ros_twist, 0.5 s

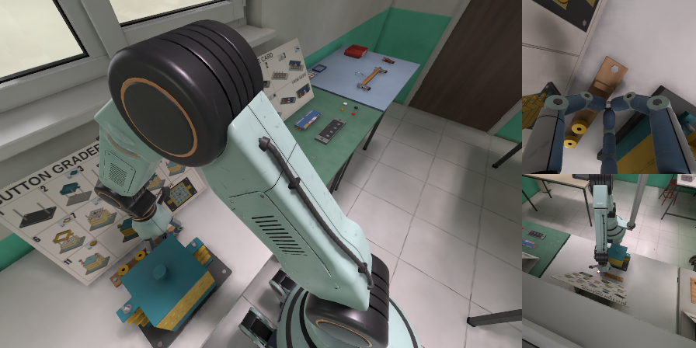R 409 128 26, -2 0 -100, -100 0 2, 10, tips 0 -13 133, 10 5 133, -12 7 133. Base. Camera 27 150 631, 41 -50 -77, -77 -63 0

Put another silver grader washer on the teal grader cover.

twist: {linear: {x: -0.042, y: -0.009, z: 0.190}, angular: {x: -0.01, y: -0.02, z: 0.00}}
gripper: {position: 0.000}
thumb: {thumb_x: 0.000, thumb_y: 0.000, thumb_z: 0.000}
index: {index_x: 0.000, index_y: 0.000, index_z: 0.000}
middle: {middle_x: 0.000, middle_y: 0.000, middle_z: 0.000}
cmd_vel: {linear: {x: 0.000, y: 0.000}, angular: {z: 0.000}}
